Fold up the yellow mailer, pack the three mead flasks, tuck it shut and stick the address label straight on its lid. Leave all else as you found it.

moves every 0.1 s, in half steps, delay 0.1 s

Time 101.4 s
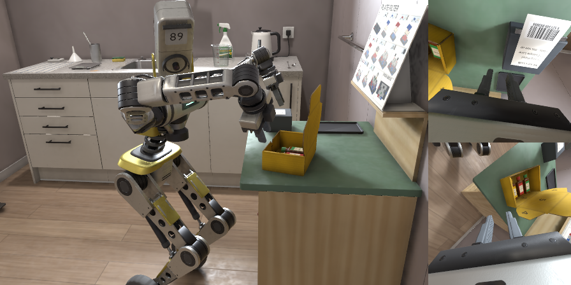C521 R535593490527582550539443572028e450558477 L566607621540591491522500598029e538582693

R498500499 B499500531
B499500517
R497500497 L500500497500502500500
hold
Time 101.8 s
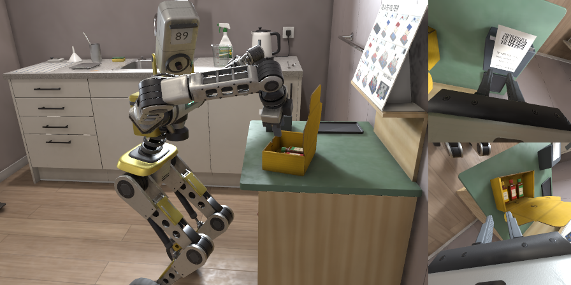C521 R544592499522582553532443576028e461558478 L563607632541591495512500599029e527582702

L501500498
hold
hold
hold
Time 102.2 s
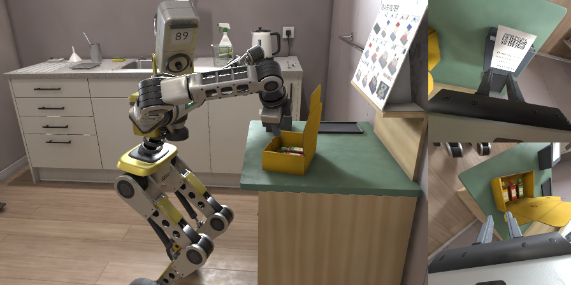C521 R544593499522582553532443576028e461559478 L563607632541591494513500599029e528582702

R498500499516520515500 L521500471498530499500
R497500500533540529500 L544500440498560499500
R498502499537548533500 L553500429498570499500
R498500499537548533500e487524484 L549498431497570497500
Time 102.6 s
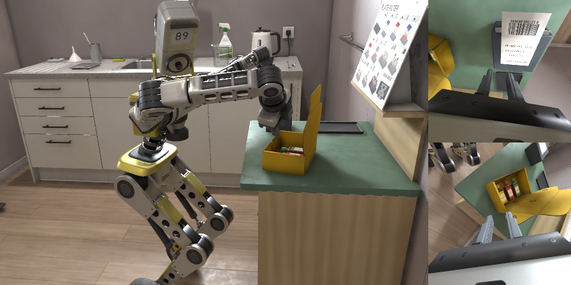C521 R544593499522576561553438558028e461560477 L569607624538591483541501591029e530582700

R502498501539546535500 L546498432497570497500
R504498501541546536500 L547498430497570497500
R513492506543542535500 L547498433497570497500
R521488512547536534500 L546498434497570497500e542494449
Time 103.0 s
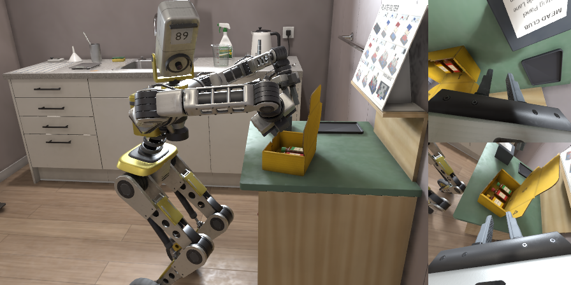C521 R544592499529562573582445514028e458564474 L579607609524590464581502558029e537581692

R533482519551530532500 L546500434498570499500e545494439
R542476524556526530500 L545500436498570499500e547498427
R551472529560520528500 L545500439497570497500e547498414
R557470531561516527500 L547498440497570497500
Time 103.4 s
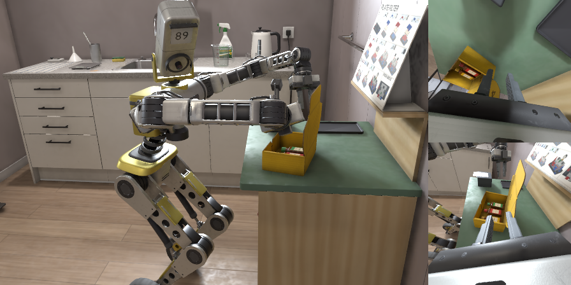C521 R552588504535536587592468476028e462568474 L589607594502589455600502509029e548580678

R557468531558514524500 L543498445497566497500
R554470526555514522500 L539500449497560497500
R537478518540510515500 L528500466498542496500
R515492507 L513500485500518497500
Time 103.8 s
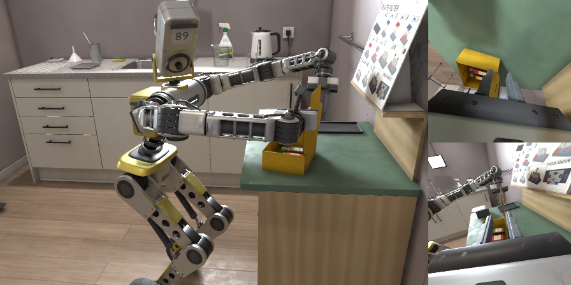C521 R565581510541503591591498459028e471575475 L597607582481588457592501462029e555579654

hold
R500500500500500500500
hold
hold
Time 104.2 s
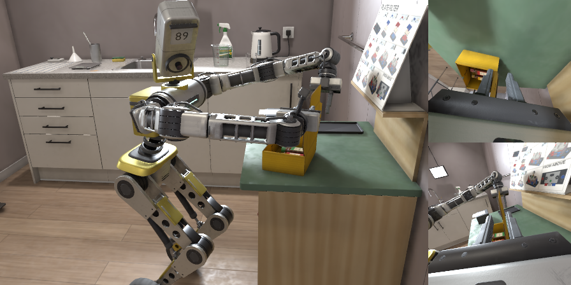C521 R566580510542500591591500458028e472576475 L598607581480588458591500458029e556579649

R504500517 L495502488
R517500540 L487508469
R524500556 L480512455
R526500557 L478512454
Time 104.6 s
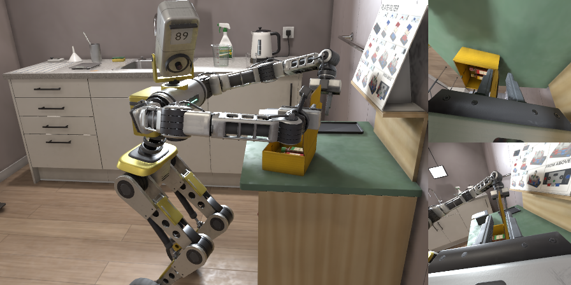C521 R567580514542500591591500458028e473576476 L597607578481588458591500458029e556579648

R517500542 L484508466
R507500516500500500472 L494502485500500500470
R500500503
hold
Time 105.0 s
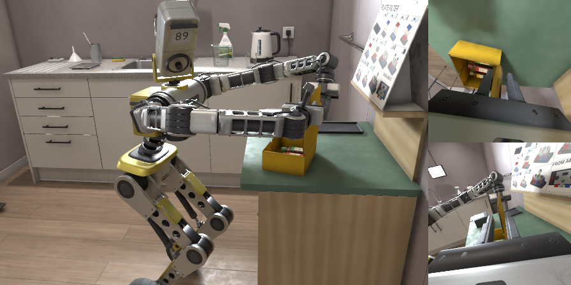C521 R571581523542500591591500458023e476576478 L593609571481589458591500458029e556580645

hold
hold
R496502502492500481500e494498498
R488502505480500455500
R484504507474500440500
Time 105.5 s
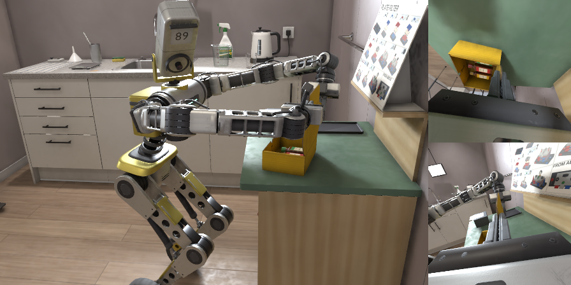C521 R571581523542500591591494458002e476576478 L593609571481589458591500458002e556580645

R484508507472500436500 L500500500
R484510507472500433500
R485512506470500432500
R486514504470500432500e485516490
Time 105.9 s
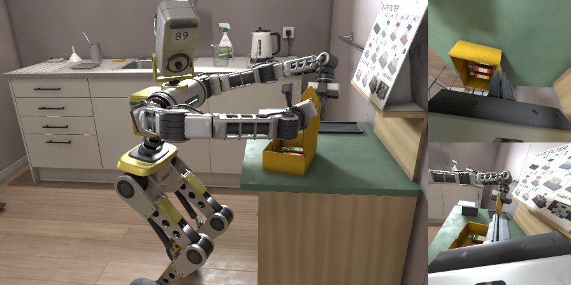C521 R567582525542500591577446465002e472579475 L593609571481589458591499458002e556580645

R489516504472500433500
R492518504472500433500
R493518502472500433500
R496520502471500435500
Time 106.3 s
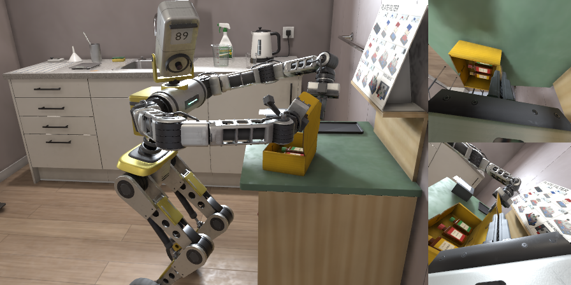C521 R565585526542500591546413479002e469583473 L593609571481589458591500459002e556580645

R497520500471500435500
R500520500472502433500e497518497
R501520498472502433500
R505518497472502433500
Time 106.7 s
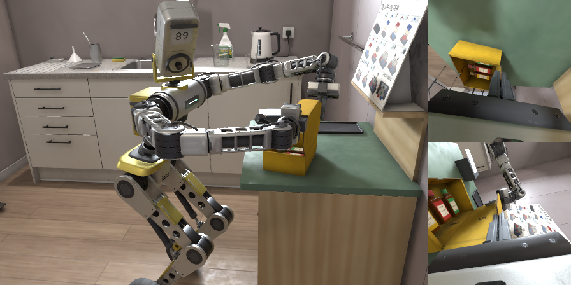C521 R564589526541500591499400501002e469589472 L593609571481589458591500459002e556580645

R508518496472500433500
R511516496472502433500
R512514495472502433500
R509508495478502451500
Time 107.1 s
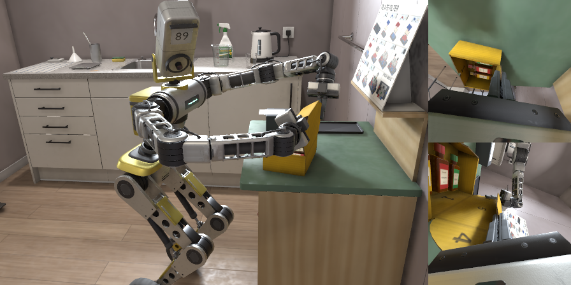C521 R565594525541500591447419524002e470594473 L593609571481589458591500459002e556580645

R504502498491502477510
R496494502505502512506
R492490504520500548504
R490488502528500567500e489474494
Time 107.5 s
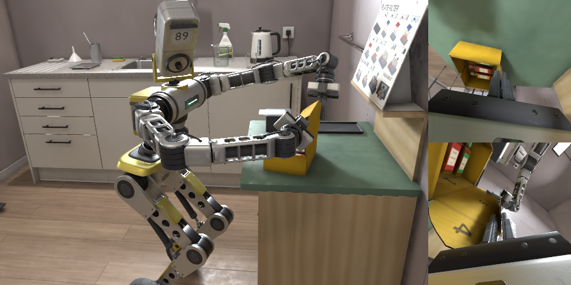C521 R566594525542500591434431530006e471596473 L593609571481589458591500459002e556580645

R489484501530500571510e489468494 Le499498502
R486482491528500567500e487474494
R485482480527500561504e487478494
R479486462519498549500
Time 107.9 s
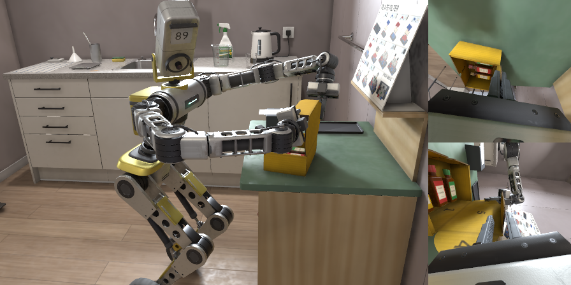C521 R564591525542500591477403511026e468590472 L593609571481589458591500458002e556579645

R474490443508496535500
R479500444488486508500
R487512466465474479500
R495518481451466462500
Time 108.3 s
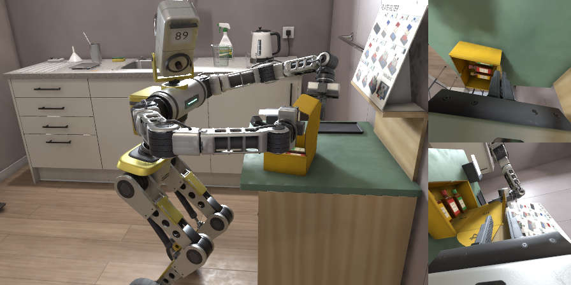C521 R559589514537505593501400505030e466586471 L593609571481589458591500459002e556579645

R498520483445464457500
R500520482445464457500
R501522480446464458500
R501522477446464458500
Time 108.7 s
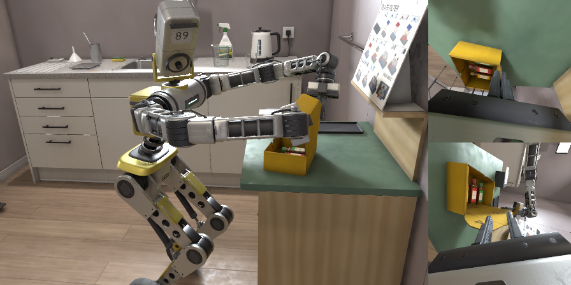C521 R558593510520531593472411536030e478581478 L593609571481589458591500458002e556579645

R502520476446464458500e524462527
R503520474446464458500
R506520474446464458500
R507518472446464458500
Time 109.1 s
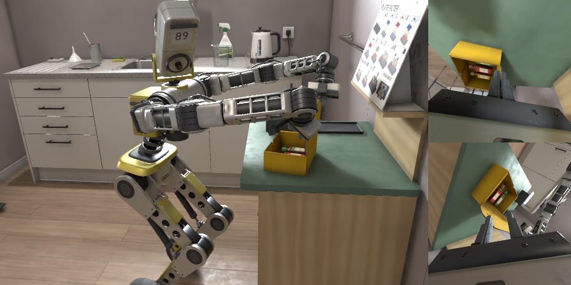C521 R558598504511566574432450554030e484574483 L593609571481589458591500458002e556579645

R507516472446466458500
R513522490457472467500
R520530519472482480500
R523536542486492489500
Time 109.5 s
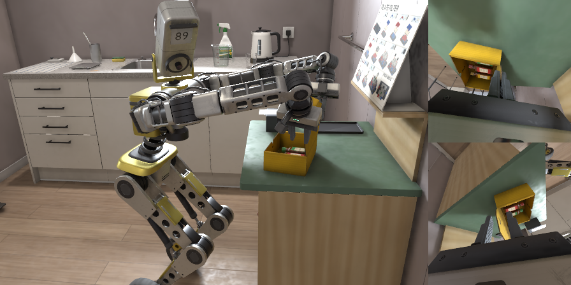C521 R560602500517586548411493545030e480569482 L593609571481589458591500459002e556579645

R522536549495498496500
R516526537e514500511
R509510518500500500470
R502500504
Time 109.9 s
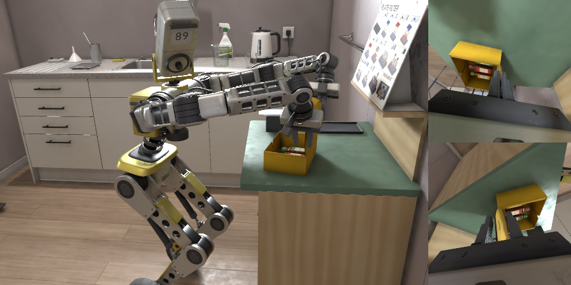C521 R565609508519589542409500542030e482570484 L593609571481589458591500458002e556579645

hold
R499500502
hold
hold
R492500506500526500500 L493500502500474500500
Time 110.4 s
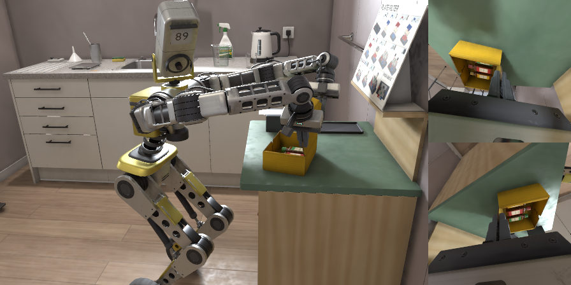C521 R565609509520588542409500542002e482569484 L593609571481589458591500458002e556580645

R484500510500550500500 L483500504500448500500
R483500514500560500500 L478500505498440499500
R486500514502560501500 L479500501499440502500
R487500515502560501500 L478500498499440502500
